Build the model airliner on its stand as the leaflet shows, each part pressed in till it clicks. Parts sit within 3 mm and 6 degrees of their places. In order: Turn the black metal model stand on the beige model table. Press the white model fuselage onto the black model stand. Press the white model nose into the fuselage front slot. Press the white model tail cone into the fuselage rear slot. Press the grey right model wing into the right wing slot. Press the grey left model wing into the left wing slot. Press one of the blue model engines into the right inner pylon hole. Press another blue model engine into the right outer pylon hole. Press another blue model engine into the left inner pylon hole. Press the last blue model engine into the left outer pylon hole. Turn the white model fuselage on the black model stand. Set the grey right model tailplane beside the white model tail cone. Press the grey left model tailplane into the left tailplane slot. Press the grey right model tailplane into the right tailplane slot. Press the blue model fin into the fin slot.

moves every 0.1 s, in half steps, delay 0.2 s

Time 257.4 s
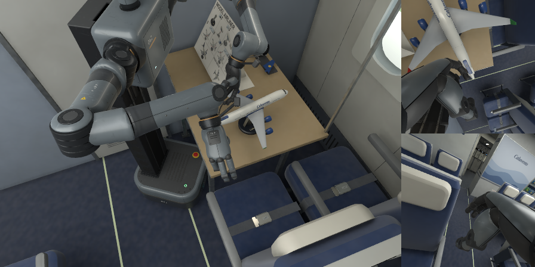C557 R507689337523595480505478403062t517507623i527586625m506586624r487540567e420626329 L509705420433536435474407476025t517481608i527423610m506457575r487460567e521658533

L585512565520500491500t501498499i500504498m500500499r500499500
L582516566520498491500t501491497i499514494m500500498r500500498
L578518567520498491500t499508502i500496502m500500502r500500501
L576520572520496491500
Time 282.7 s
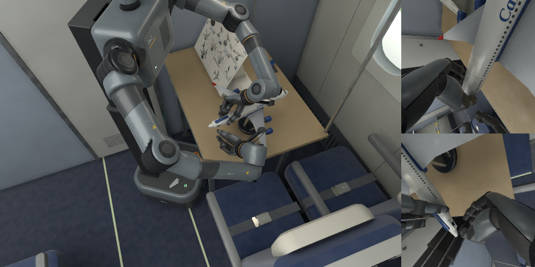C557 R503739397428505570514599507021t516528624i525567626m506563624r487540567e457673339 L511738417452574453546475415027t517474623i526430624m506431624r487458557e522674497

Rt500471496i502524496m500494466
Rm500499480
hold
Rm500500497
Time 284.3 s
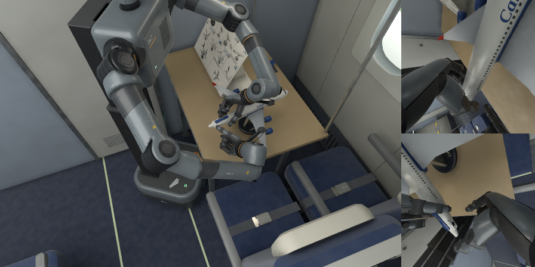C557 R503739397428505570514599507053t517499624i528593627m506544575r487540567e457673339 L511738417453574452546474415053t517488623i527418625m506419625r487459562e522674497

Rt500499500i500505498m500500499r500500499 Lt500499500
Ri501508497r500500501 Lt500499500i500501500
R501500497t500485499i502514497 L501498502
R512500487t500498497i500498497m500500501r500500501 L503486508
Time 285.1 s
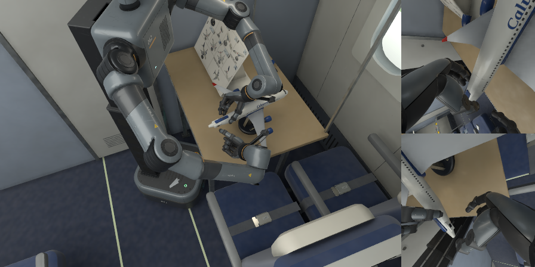C557 R507739392430505571512599505038t517510617i527584620m506544575r487540567e459673341 L512733419453574452545474415050t517487624i527420624m506420625r487460566e523672501

R469506452471532530500t500498500i500501499m500500501r500500499 L509454497497504491500
R456514456469536531500t500500497i500499496m500500501r500499500 L510454464489510476500
R451522465469536531500t501511496i499487493m500500499r500500499 L511452432484518463500
R447528477469538533500t500498498i500502498m500500499r500500501 L511444415479522454500
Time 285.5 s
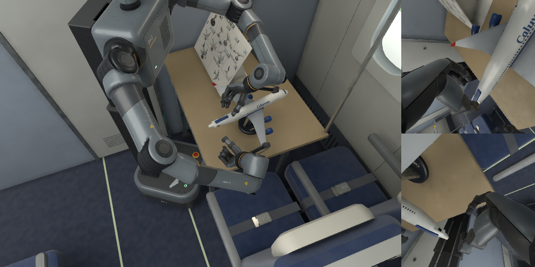C557 R503741384447509584490598484030t517515612i527579614m506544575r487540566e453669336 L515723418458576451540467414050t517487624i527420624m506420625r487460566e525666502

R445532488469538533500t500502498i500499498 L510440411476522451500
R444536499469538531500t500495499i501506499m500500501r500500501 L504436413476522451500
R444538505469536531500 L498434418476524453500
R441542509469538531500 L492430420475524456500
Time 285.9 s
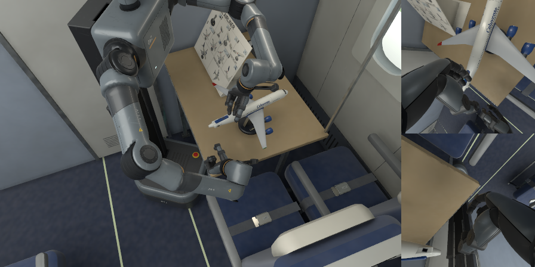C557 R490749381472521594458585468026t517517608i527576609m506544575r487540567e444665331 L518708397479579443506443418050t517487624i527420624m506420625r487460566e527654490

R440544511470538528500 L486430420474524458500
R437546515471540530500 L478430423475524460500
R439548518471540530500 L471428426475524460500
R438550523470540528500e484498497 L466428430475524462500
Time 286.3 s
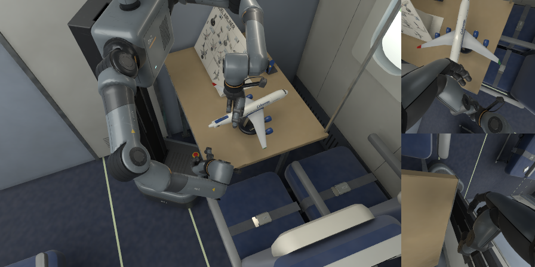C557 R478760383493538592431565468028t518516608i527577609m506544575r487540567e436664329 L514693379491573432472433432050t517487624i527420624m506420625r487460566e525642480

R439550525470540528500 L461428433476526464500
R438552529472542529500 L458432439477526466500
R437554532472542529500 L457440447480524469500
R440556533472542527500 L462454461485518476500
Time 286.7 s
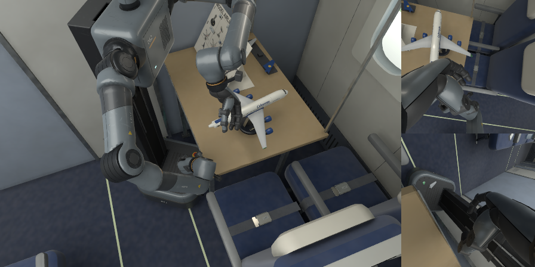C557 R465772388510557581412543481028t518516608i527577609m506544575r487540567e433665329 L506678365495562422442434451050t517487624i527420624m506420625r487460566e521632472

R440556535472544527500 L473468474490512484500
R440558539472544527500 L484484487495506491500
R445558541474544527500 L497494497497502497500
R446560543474544529500 L501500502
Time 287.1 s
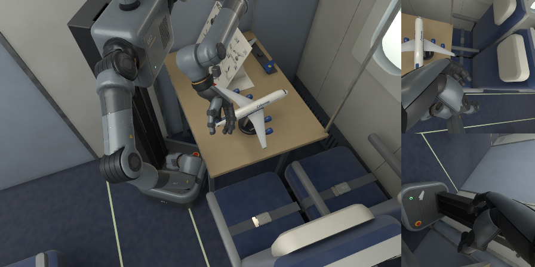C557 R454784394519573565403525501028t518516608i527577609m506544575r487540567e432671331 L501672359496558419432439460050t517487624i527420624m506420625r487460566e518627468

R446562543474546529500
R451562546474546527500
R451562548475546526500
R457562550477546525500
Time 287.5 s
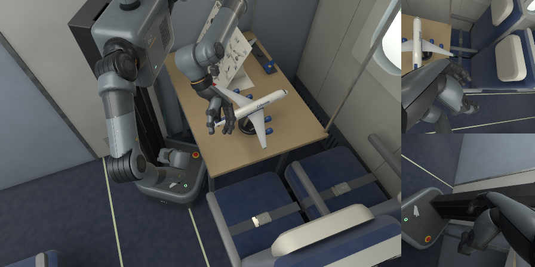C557 R442799404521589540407507535028t518516608i527577609m506544575r487540567e433682335 L501672359495557418432438461050t517487624i527420624m506420625r487460566e518627468

R460564553478546527500
R469562554478546527500e518558549
R473564555478546527500
R484560555479544525500
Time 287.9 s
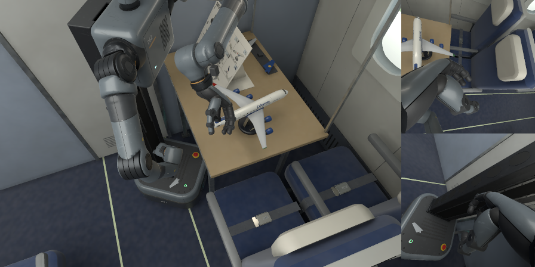C557 R434814415513598518424498565028t518516608i527577609m506544575r487540567e435694345 L501672359495557418432438460050t517487624i527420624m506420625r487460566e518627468

R491554552482542521500
R501542542487534516500
R505530532491524512500
R506516517496512506500
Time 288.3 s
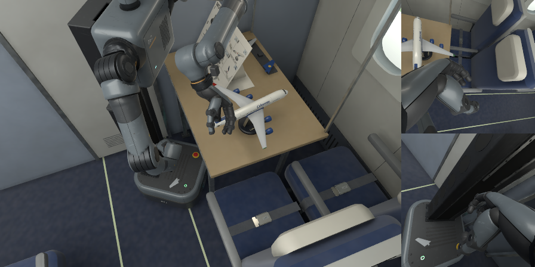C557 R432824424502600505444497583028t518516608i527577609m506544575r487540567e436705357 L501672359495557418432438460050t517487624i527420624m506420625r487460566e518627468

hold
R500500500
R500500500500500500500
hold
R500502500 L500504500
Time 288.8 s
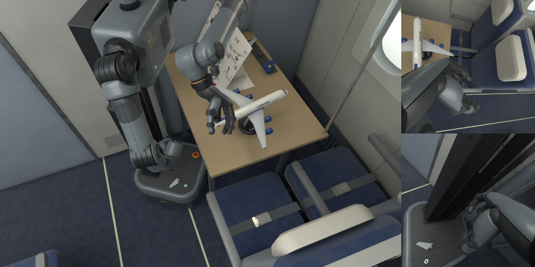C557 R432826426500600503448497586028t518516608i527577609m506544575r487540567e436707359 L501672359495557418432438460050t517487624i527420624m506420625r487460566e518627468

R500508500e502510499 L500510500e500514500
R498518501e504520499 L500518500e501524502
R500526500e501528497 L500526500e501530502
R500532500e500534500 L500532500e501534502
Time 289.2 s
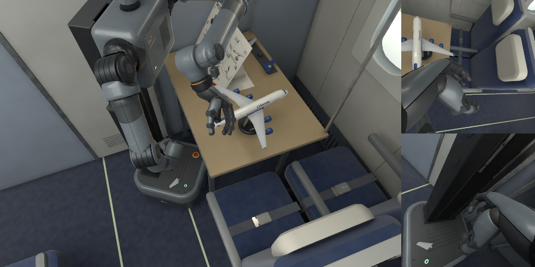C557 R432828426500600503448497586028t518516608i527577609m506544575r487540567e436709359 L501674359495557418432438460050t517487624i527420624m506420625r487460566e518630468

R500540500e499540503 L500540500e500540500
R500546500e498544505 L500546500e500542500
R500550500e496546508 L500550500e500544500
R501548502e496546506 L500548500e500542500
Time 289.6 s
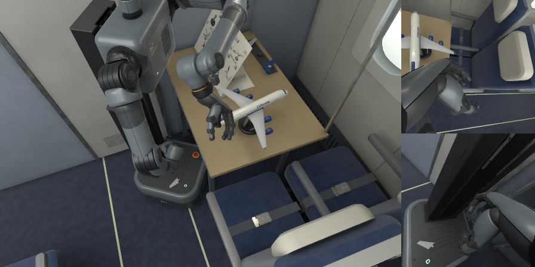C557 R432837426500600503448497586028t518516608i527577609m506544575r487540567e436717360 L501683359495557418432438460050t517487624i527420624m506420625r487460566e518638468

R501542502e500542500 L498542501e500542500
R500538500e501540497 L500538500e501542502
R499538498e501540497 L500538500e501540502
R500542500e500542500 L500540500e500540500
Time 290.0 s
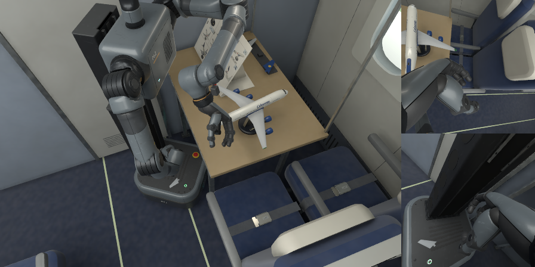C557 R432848426500600503448497586028t518516608i527577609m506544575r487540567e436727361 L501694359495557418432438460050t517487624i527420624m506420625r487460566e518647468

R500544500e501544502 L501542502e501542502
R500540500e502542499 L501540502e501542502
R500540500e500542500 L500542500e500542500
R500540500e500542500 L500540500e500540500
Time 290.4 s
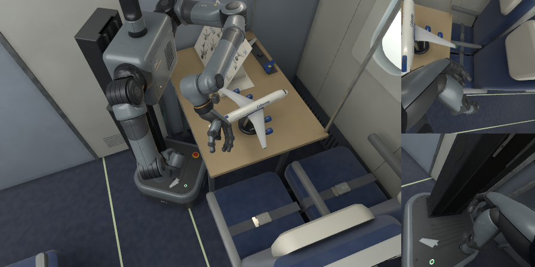C557 R432856426500600503448497586028t518516608i527577609m506544575r487540567e436736361 L501702359495557418432438460050t517487624i527420624m506420625r487460566e518656468

R500544500e499542503 L500542500e500542500
R502542499e500542500 L500540500e500540500
R500540500e501542497 L498540501e500542500
R500542500e501542497 L500542500e500544500
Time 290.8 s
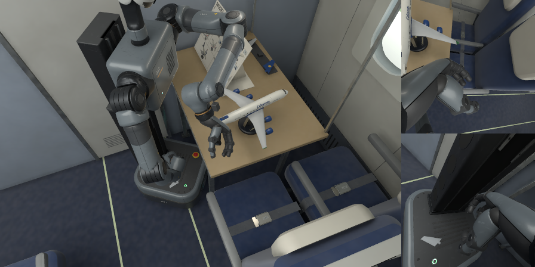C557 R432865426500600503448497586028t518516608i527577609m506544575r487540567e435745361 L501711359495557418432438460050t517487624i527420624m506420625r487460566e518665468

R500544500e499544503 L500546500e500544500
R500542500e499542503 L500542500e500542500
R500538500e500540500 L498538501e500540500
R500536500e501538497 L498536501e500538500
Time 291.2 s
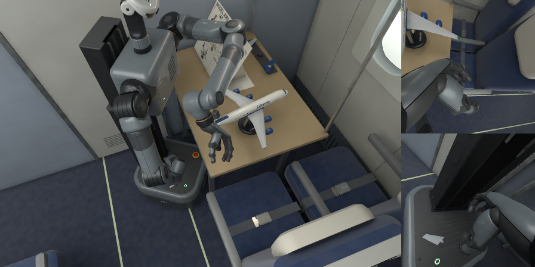C557 R432874426500600503448497586028t518516608i527577609m506544575r487540567e435754361 L501720359495557418432438460050t517487624i527420624m506420625r487460566e518674468

R500540500e500540500 L500540500e500540500
R500540500e502540499 L500540500e501540502
R500540500e502540499 L500540500e501540502
R500540500e500540500 L500538500e500540500
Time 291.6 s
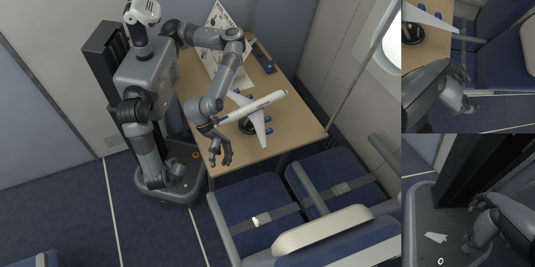C557 R432883426500600503448497586028t518516608i527577609m506544575r487540567e435763361 L501730359495557418432438460050t517487624i527420624m506420625r487460566e518683468

R498540501e500540500 L500538500e500540500
R500540500e500542500 L500542500e500540500
R500540500e500540500 L500542500e501540502
R500540500e500540500 L501540502e501540502
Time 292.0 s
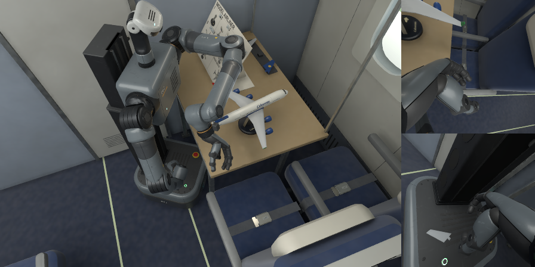C557 R432891426500600503448497586028t518516608i527577609m506544575r487540567e436771361 L501737359495557418432438460050t517487624i527420624m506420625r487460566e518692468

R500538500e499540498 L501538502e501540502
R500540500e499540498 L500540500e500540500
R500538500e502540499 L500538500e500540500
R500534500e505536496 L500532500e500538500
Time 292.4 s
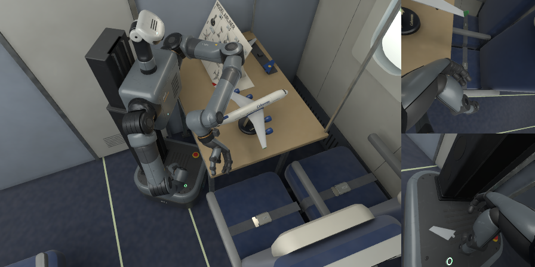C557 R432900426500600503448497586028t518516608i527577609m506544575r487540567e435780360 L501746359495557418432438460050t517487624i527420624m506420625r487460566e518700468

R500526500e505530492 L500524500e500532500
R501516502e504522494 L500518500e500522500
R500508500e501510497
Re498504501
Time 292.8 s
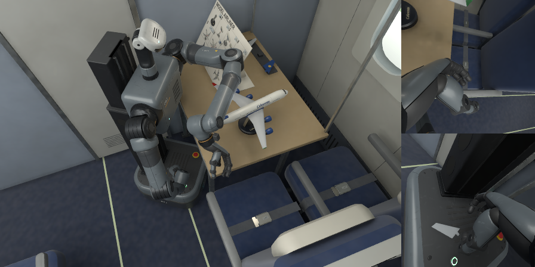C557 R432906426500600503448497586028t518516608i527577609m506544575r487540567e437786359 L501751359495557418432438460050t517487624i527420624m506420625r487460566e518707468

hold
R498502501
hold
hold
R500520500498500501500t500501500i500498500
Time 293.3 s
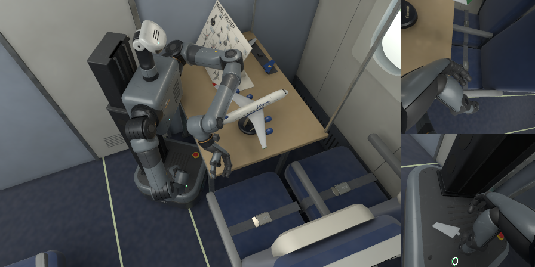C557 R432906426500600503448497586028t518516608i527577609m506544575r487540567e436787359 L501752359495557418432438460050t517487624i527420624m506420625r487460566e518707468

R501540502
R501552502498500501500i500499500
R501554502
R501550502
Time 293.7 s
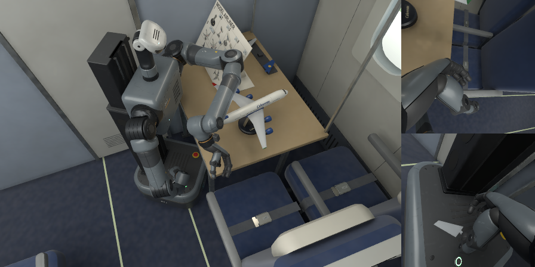C557 R432915426499600502449498586026t518517608i527575609m506544575r487540567e434791365 L501752359495557418432438460050t517487624i527420624m506420625r487460566e518708468

R500540500
R502530499 L500502500
R502522499
R500512500
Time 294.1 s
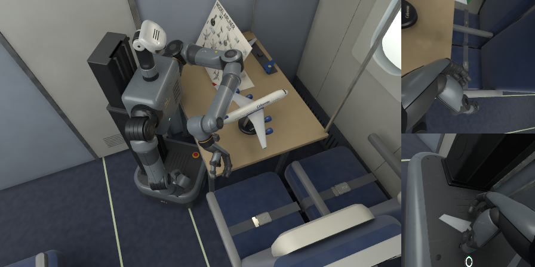C557 R432922426499600502449498586026t518517608i527576609m506544575r487540567e430796376 L501752359495557418432438460050t517487624i527420624m506420625r487460566e518708468

hold
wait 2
R497500497t500502499i500498499
R492502495497502499500t500504499i500496499m500500497r500500497
Rt500501500i500499500m500500499r500500499
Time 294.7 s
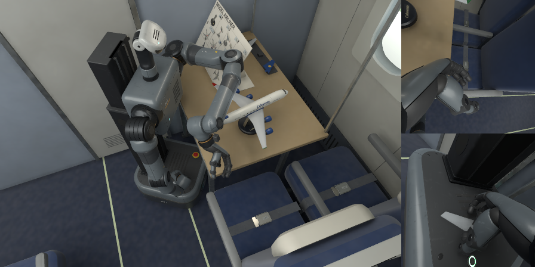C557 R432923426499600502448498586026t518517608i527575609m506544575r487540567e430797378 L501752359495557418432438460050t517487624i527420624m506420625r487460566e518708468

R497502497m500500501r500500501
R499500498m500500502r500500502
Rm500500501r500500501
hold
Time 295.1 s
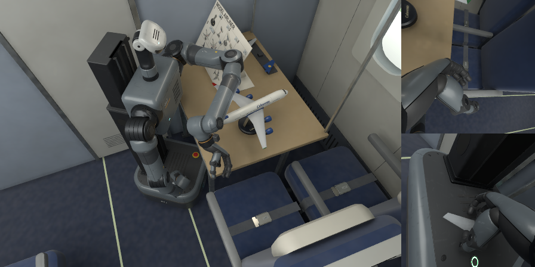C557 R431924425499600501449499586024t518518608i526574609m506544575r487540567e429797377 L501752359495557418432438460050t517487624i527420624m506420625r487460566e518708468

R500502500 L500502500
R500504500 L500504500
hold
hold
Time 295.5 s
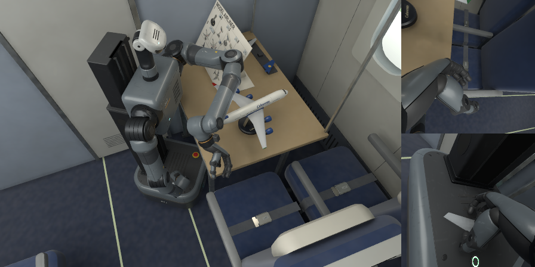C557 R431924425499600501449499586024t517518608i526574609m506544575r487540567e429797378 L501752359495557418432438460050t517487624i527420624m506420625r487460566e518708468

hold
Rt500505500i500496500
Ri500495500
hold
Ri500495500
Rt500501500i500495500
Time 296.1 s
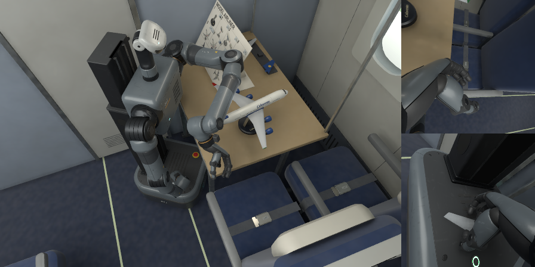C557 R431924425499600501449499586018t518522608i526571609m506544575r487540567e429797378 L501752359495557418432438460050t517487624i527420624m506420625r487460566e518708468

Rt500502500i500495500
Rt500503500i500495500
Rt500503500i500495500
Rt500504500i500495500
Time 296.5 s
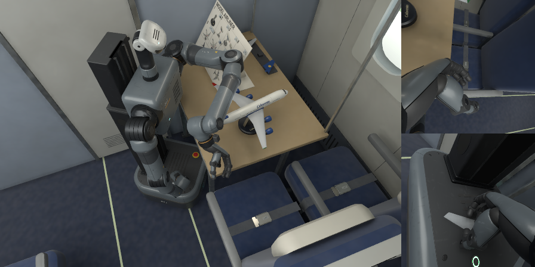C557 R431924425499600501449499586013t518524608i526565609m506544575r487540567e429797378 L501752359495557418432438460050t517487624i527420624m506420625r487460566e518708468

Ri500495500
Rt500504499i500495500
Ri500495500
Rt500503500i500495500
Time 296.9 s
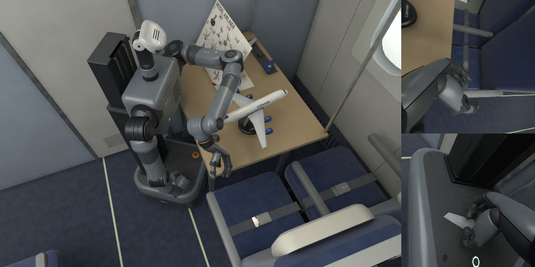C557 R431924425499600501449499586006t518528608i525559609m506544575r487540567e429797378 L501752359495557418432438460050t517487624i527420624m506420625r487460566e518708468

Rt500503500i500495500
Rt500504500i500495500
Rt500505500
Rt500505500
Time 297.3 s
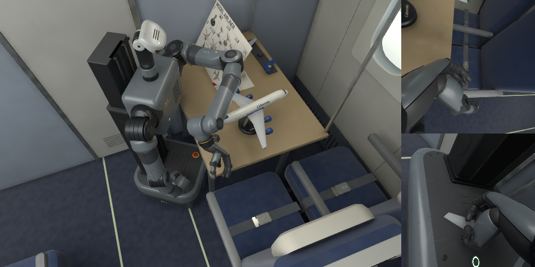C557 R431924425499600501449499586000t518532608i524553609m506544575r487540567e429797378 L501752359495557418432438460050t517487624i527420624m506420625r487460566e518708468

Rt500504500
Rt499504500
Rt499504500
Rt500504500
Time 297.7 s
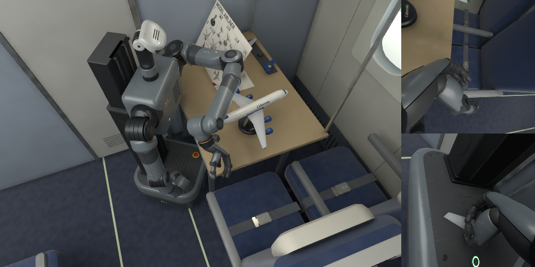C557 R431924425499600501449499586000t518537607i524550609m506544575r487540567e429797378 L501752359495557418432438460050t517487624i527420624m506420625r487460566e518708468

Rt500499500
Rt501502499i500497498m500500499r500500499
Rt501503498i500495497m500500497r500500497
Ri500496498
Rm500500497r500500497
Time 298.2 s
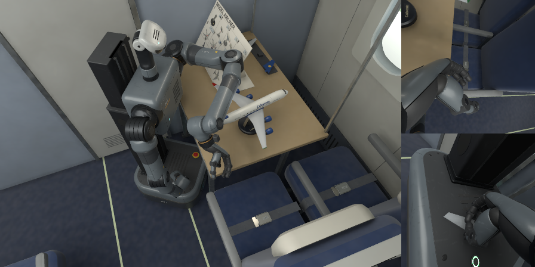C557 R431924425499600501449499586000t517539607i524550608m506544574r487540566e429797378 L501752359495557418432438460050t517487624i527420624m506420625r487460566e518708468

Rm500500497r500500497
Rm500500497r500500497
Rm500500497r500500497
R501498502m500500497r500500497
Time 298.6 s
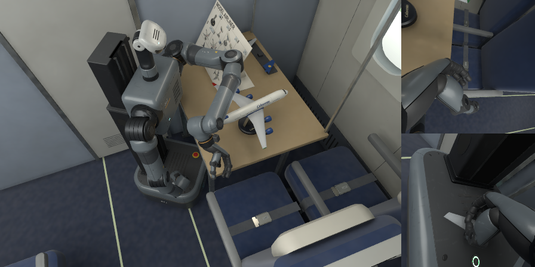C557 R431924425499600501449499586000t517539607i524550608m506544570r487540562e429797378 L501752359495557418432438460050t517487624i527420624m506420625r487460566e518708468

R500488500m500500497r500501498
R499476498t501502499i500498499m500500497r500501498
R499462498m500500499r500501500
R500450500m500500501
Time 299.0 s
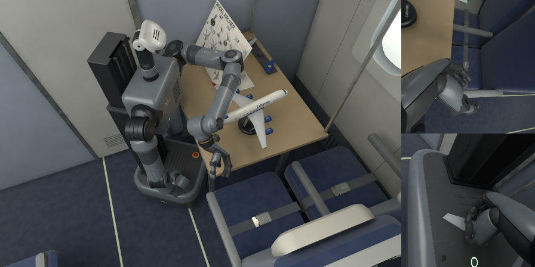C557 R431922425500600501449499586000t517539607i524550608m506544567r487541559e430795374 L501752359495557418432438460050t517487624i527420624m506420625r487460566e518708468

R500442500t500501499i500499499m500500502r500500502
R500440500501500502500
R499450498m500500501
R499466498m500500501
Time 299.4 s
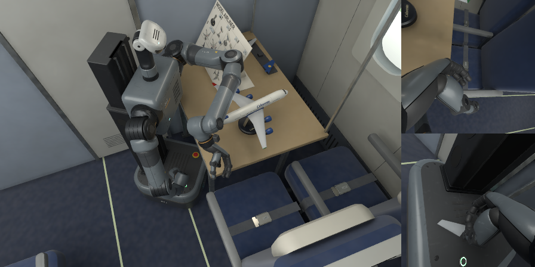C557 R431910425500600501449499586000t517539607i524550608m506544568r487541560e435789362 L501752359495557418432438460050t517487624i527420624m506420625r487460566e518708468

R498486501
hold
R500500500
hold
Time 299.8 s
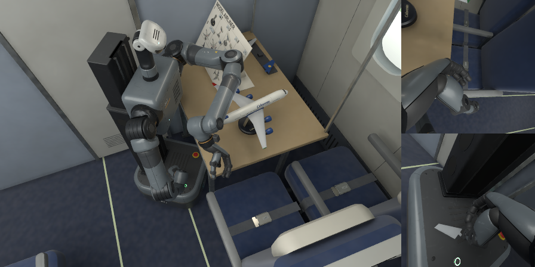C557 R431905425499600501449499586000t517538607i524550608m506544569r487541561e437786359 L501752359495557418432438460050t517487624i527420624m506420625r487460566e518708468

hold
R500494500 L498494501
R500486500e501488497 L498486501e501488502
R500478500e500478500 L500478500e501478502
R500472500e499470503 L501470502e501470502
R501464502e499464503 L501464502e501464502
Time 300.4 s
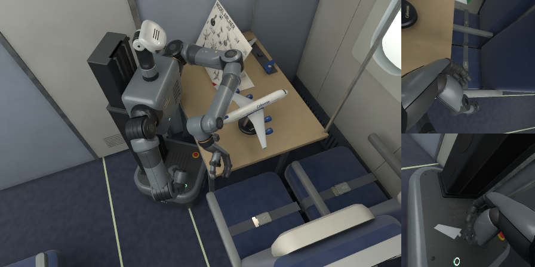C557 R431903425499600501449499586000t517538607i524550608m506544569r487541561e437783358 L501750359495557418432438461050t517487624i527420624m506420625r487460566e518705468

R500456500e500458500 L500456500e500458500
R498450501e503452497 L500450500e500454500
R500446500e506450493 L500446500e498450501
R500450500e503454497 L500450500e500454500
